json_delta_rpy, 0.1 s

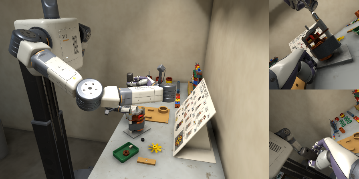R 443 -14 317, -99 4 -10, 4 100 -6, 26, tips 15 22 125, 24 63 126, 6 63 126, -10 43 56, -22 41 51. L 463 91 16, 63 -11 -77, -76 13 -64, 0, tips 21 -44 80, 17 -51 125, 6 -44 74, -10 -41 66, -22 -39 60. Base. Camera 668 -846 644, -22 89 -39, 97 24 -1

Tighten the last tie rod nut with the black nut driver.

{"right": {"position": {"x": 0.1, "y": -0.1, "z": -0.5}, "rotation": {"roll": 0.0, "pitch": 0.0, "yaw": -0.5}, "grip": 0.11}, "left": {"index": {"index_x": 1.0, "index_y": -0.1, "index_z": 0.0}}}
